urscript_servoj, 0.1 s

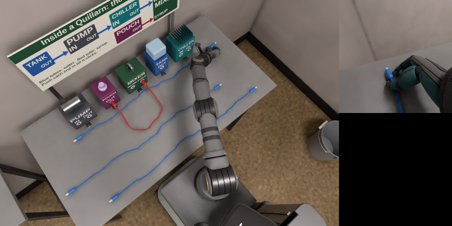R joints 28 81 -15 41 112 -34 -9, 584 -479 10, 66 -46 -59, -57 -82 1, 12, tips 14 22 105, 13 56 106, 5 36 62. Torso joints 513. Base. Camera 110 209 1139, 27 -23 -94, -62 -79 2
servoj([0.4876, 1.4168, -0.2548, 0.7206, 1.9468, -0.5848, -0.1596])
rq_move(218)
set_thumb([0.014, 0.022, 0.105])
set_index([0.013, 0.056, 0.106])
set_middle([0.005, 0.036, 0.062])
set_torso([0.513])
set_base([0.000, 0.000, 0.0000])

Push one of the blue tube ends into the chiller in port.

servoj([0.4879, 1.4201, -0.2517, 0.7158, 1.9492, -0.5871, -0.1641])
rq_move(255)
set_thumb([0.013, 0.027, 0.105])
set_index([0.013, 0.049, 0.106])
set_base([0.000, 0.000, 0.0001])
